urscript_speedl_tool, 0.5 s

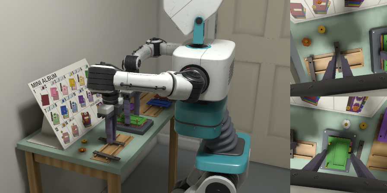R -56 694 1530, -1 100 0, 40 0 92, 88. L -137 716 1357, 0 100 0, 43 0 90, 17. Base. Camera 728, 0 36 93, 100 0 0

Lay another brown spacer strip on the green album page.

speedl(in_tool([0.001, 0.000, -0.012, 0.00, 0.00, 0.00]), a=5) # right
rq_move(63) # right
speedl(in_tool([0.000, 0.001, -0.006, 0.00, 0.00, 0.00]), a=5) # left
rq_move(228) # left
set_base([0.000, 0.000, 0.000])
